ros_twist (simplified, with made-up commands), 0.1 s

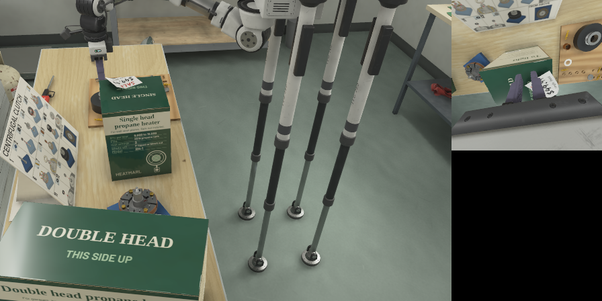R 756 168 347, 0 1 -100, 18 -98 -1, 18. Base. Camera 556 1378 1035, -14 -76 -64, -99 13 6

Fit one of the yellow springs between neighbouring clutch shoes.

twist: {linear: {x: 0.067, y: -0.235, z: -0.004}, angular: {x: 0.01, y: -0.02, z: -0.19}}
gripper: {position: 0.018}
cmd_vel: {linear: {x: 0.000, y: 0.000}, angular: {z: 0.00}}
